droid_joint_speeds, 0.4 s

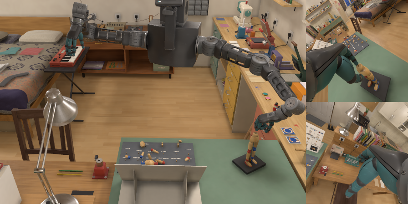R joints 107 79 -67 104 -93 94 -156, 478 -434 610, 0 0 -100, 100 0 0, 96, tips 15 -12 123, 21 106 124, 4 106 125, -13 107 122. L joints 74 71 -86 47 130 -97 -110, 446 599 255, -8 -7 -99, -9 99 -6, 20, tips 15 -22 124, 15 -72 125, 6 -44 74, -10 -40 66. Torso joints 764. Base. Camera 1794 386 1186, -82 -24 -52, -28 96 0

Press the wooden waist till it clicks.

[0.00, 0.00, 0.00, 0.00, 0.00, 0.00, 0.00, 0.00, 0.000, 0.000, 0.000, 0.000, 0.000, 0.000, 0.000, 0.000, 0.000, 0.000, 0.000, 0.000, -0.02, -0.02, 0.00, -0.03, 0.00, 0.01, -0.02, 0.79, 0.000, 0.000, 0.000, 0.000, 0.000, 0.000, 0.000, 0.000, 0.000, 0.000, 0.000, 0.000, 0.000, 0.000, 0.000, 0.000]
